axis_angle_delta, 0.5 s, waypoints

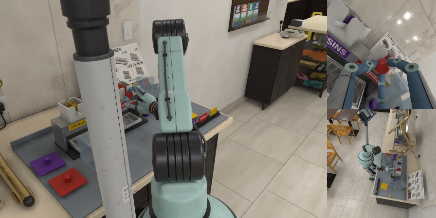R 516 -280 171, 100 2 2, 2 -96 29, 25, tips 0 -19 145, 19 12 146, -18 11 146. Base. Camera -334 389 698, 60 -63 -49, -72 -70 1

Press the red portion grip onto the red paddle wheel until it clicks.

position: -1.9 0.0 0.4; rotation: -0.80 -0.59 0.13 0.1; gripper: 4.4; thumb: 0.0 -1.0 0.1; index: 0.7 0.4 0.0; middle: -0.7 0.4 0.0
base: 0.0 0.0 0.0
